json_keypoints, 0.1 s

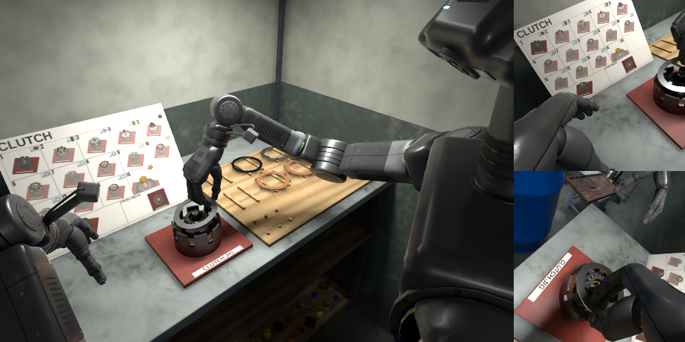R 541 -132 874, -7 -14 -99, 29 94 -15, 9, tips 15 36 124, 24 60 126, 6 59 125, -10 42 56, -22 41 51. L 593 148 901, -17 -30 -94, -87 49 0, 96, tips 15 12 123, 21 -106 124, 4 -106 125, -13 -107 122, -28 -104 102. Base. Camera 132 371 1349, 41 -74 -52, -87 -50 2
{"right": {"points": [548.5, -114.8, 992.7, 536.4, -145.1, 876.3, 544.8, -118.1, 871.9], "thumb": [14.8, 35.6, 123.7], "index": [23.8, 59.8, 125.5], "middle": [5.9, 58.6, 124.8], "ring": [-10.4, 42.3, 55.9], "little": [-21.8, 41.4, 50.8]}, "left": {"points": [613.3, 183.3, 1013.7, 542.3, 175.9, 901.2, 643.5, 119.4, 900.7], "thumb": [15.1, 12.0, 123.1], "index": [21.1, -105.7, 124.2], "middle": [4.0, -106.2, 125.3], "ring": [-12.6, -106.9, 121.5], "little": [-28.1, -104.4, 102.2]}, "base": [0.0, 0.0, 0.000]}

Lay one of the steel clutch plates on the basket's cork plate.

{"right": {"points": [547.2, -116.4, 984.6, 537.2, -142.4, 867.4, 543.0, -123.5, 864.5], "thumb": [15.4, 48.7, 119.5], "index": [22.7, 52.1, 122.1], "middle": [5.6, 52.2, 122.2], "ring": [-10.6, 42.6, 55.6], "little": [-21.4, 41.3, 50.7]}, "left": {"points": [613.4, 183.2, 1013.6, 542.3, 175.9, 901.1, 643.6, 119.3, 900.6]}, "base": [-0.1, 0.0, 0.000]}
